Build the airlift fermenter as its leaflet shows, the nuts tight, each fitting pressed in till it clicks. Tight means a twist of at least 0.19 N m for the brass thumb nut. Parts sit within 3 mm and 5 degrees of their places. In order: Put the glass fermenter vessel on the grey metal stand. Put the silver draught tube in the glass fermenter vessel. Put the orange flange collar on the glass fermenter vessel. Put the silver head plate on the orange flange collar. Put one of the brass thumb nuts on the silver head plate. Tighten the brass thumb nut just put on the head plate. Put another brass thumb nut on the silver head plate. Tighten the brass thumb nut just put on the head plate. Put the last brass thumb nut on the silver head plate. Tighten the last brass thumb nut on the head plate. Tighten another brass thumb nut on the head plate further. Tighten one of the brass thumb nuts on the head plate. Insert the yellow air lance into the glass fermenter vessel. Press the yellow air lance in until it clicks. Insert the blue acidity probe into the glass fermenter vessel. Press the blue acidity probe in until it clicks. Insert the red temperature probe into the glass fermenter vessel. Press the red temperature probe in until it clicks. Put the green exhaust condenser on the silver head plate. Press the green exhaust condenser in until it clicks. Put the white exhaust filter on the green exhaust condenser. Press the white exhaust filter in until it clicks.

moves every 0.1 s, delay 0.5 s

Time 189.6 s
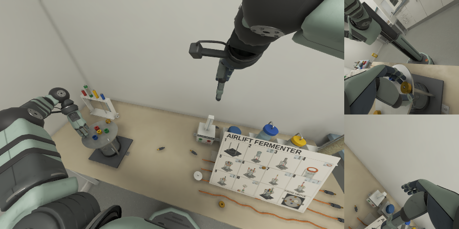C547 R533552325500600499528501596080t513490603i518589604m503590605r489590602e564508247 L387631340499600500431500572035t512485604i520437605m505437605r492467555e398564301

hold
L502498498
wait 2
L501499498
L501498498
L501487498
L501472498e501481496
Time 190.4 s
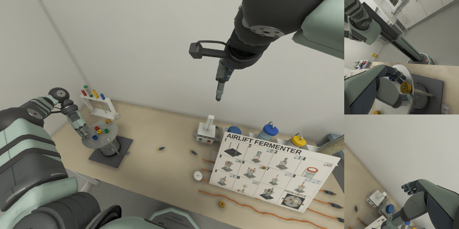C547 R533552325500600499528501596080t513490603i518589604m503590605r489590602e564508247 L387631340499600500431500572035t512485604i520437605m505437605r492467555e398564301

L506458496e504464492
L514451492t500501500i500499500m500499500e507456489
L528460487500497500500t500502500i500498500m500497500
L542478482500494500500
L550497478500493500500
L552508477500493500500e550461514
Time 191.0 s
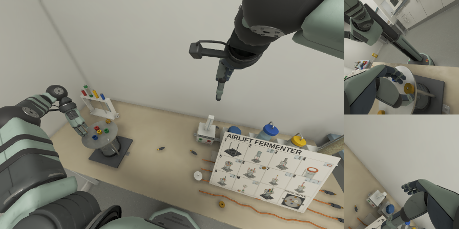C547 R533552325500600499528501596080t513490603i518589604m503590605r489590602e564508247 L387626340499600500431500572035t512485604i520437605m505437605r492467555e398560299

L553513477500492499500e560468517
L553515477500493500500e558477514
L552516477500493500500e553486511
L551516477500493499500
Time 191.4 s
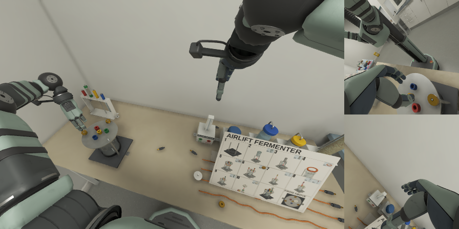C547 R533551325500600499528501596080t513490603i518589604m503590605r489590602e563508247 L400610335499600500427499569039t512486604i520435605m505435605r492467555e406538296

L551515477500493499500
L551515477500493500500
L552515477500494500500
L552515478500494499500
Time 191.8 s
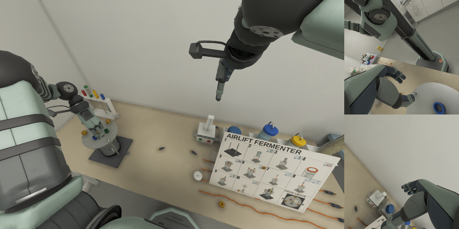C547 R533552325500600499528501596080t513490603i518589604m503590605r489590602e563508247 L421616326499600500421499561039t512486604i520435605m505434605r492466555e431526301

L552515478500493499500
L551515478500493500500
L551515478500493500500
L551515478500493499500
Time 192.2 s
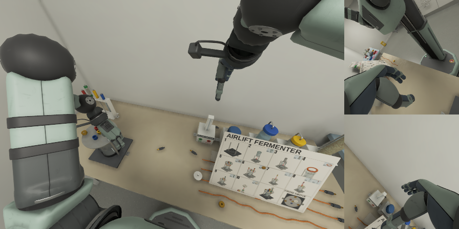C547 R533551325500600499528501596080t513490603i518589604m503590605r489590602e563508247 L440622318499600500415499553039t512486604i520435605m505434605r492466555e445524302

L552515478500493499500e535508496
L552515478500493500500e533508495
L551515477500493500500e521504495
R500499498 L551515478500493499500e509502498
